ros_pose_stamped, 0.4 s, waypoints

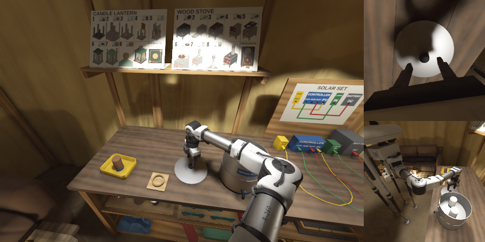R 756 141 83, -1 0 -100, -76 -64 1, 63. Base. Camera 255 29 677, 80 27 -54, 32 -95 0
pose: {position: {x: 0.7564, y: 0.1415, z: 0.0832}, orientation: {x: 0.907, y: -0.421, z: -0.004, w: 0.003}}
gripper: {position: 0.0629}
base: {forward: 0.0000, left: 0.0000, turn_left: 0.000}

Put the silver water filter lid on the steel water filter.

pose: {position: {x: 0.7570, y: 0.1433, z: 0.0270}, orientation: {x: 0.907, y: -0.422, z: -0.004, w: 0.003}}
gripper: {position: 0.0599}
base: {forward: -0.0001, left: -0.0001, turn_left: 0.000}
